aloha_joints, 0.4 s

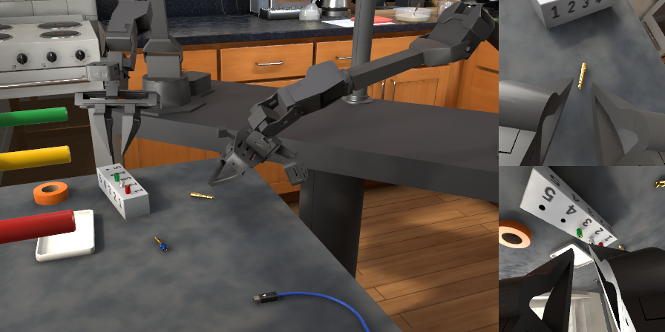R joints 24 17 104 -1 31 2, 517 -268 99, 44 19 -88, -39 92 0, 20. L joints 50 55 51 27 40 137, 450 -96 42, 14 -63 -77, -98 -21 0, 23. Camera 1178 315 433, -83 -39 -40, -43 90 0
[0.881, 0.965, 0.888, 0.470, 0.704, 2.392, 0.35, 0.422, 0.293, 1.811, -0.021, 0.537, 0.041, 0.30]

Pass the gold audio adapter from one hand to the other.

[0.888, 1.056, 0.794, 0.472, 0.713, 2.396, 0.35, 0.422, 0.293, 1.811, -0.021, 0.538, 0.041, 0.30]
